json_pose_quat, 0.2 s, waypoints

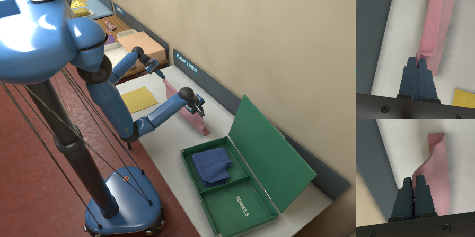R 554 -206 245, 52 15 -84, -85 -2 -53, 7. L 551 201 252, 46 -49 -74, -85 -1 -53, 3. Base. Camera -39 -937 1111, 37 61 -70, 83 -55 -4
{"right": {"position": [0.554, -0.206, 0.245], "rotation": [0.242, -0.699, 0.658, -0.144], "gripper": 0.007}, "left": {"position": [0.551, 0.201, 0.252], "rotation": [0.014, -0.613, 0.702, -0.362], "gripper": 0.003}, "base": [0.000, 0.000, 0.000]}

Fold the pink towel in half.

{"right": {"position": [0.531, -0.206, 0.229], "rotation": [0.237, -0.700, 0.659, -0.139]}, "left": {"position": [0.527, 0.201, 0.234], "rotation": [0.008, -0.616, 0.701, -0.359], "gripper": 0.000}}
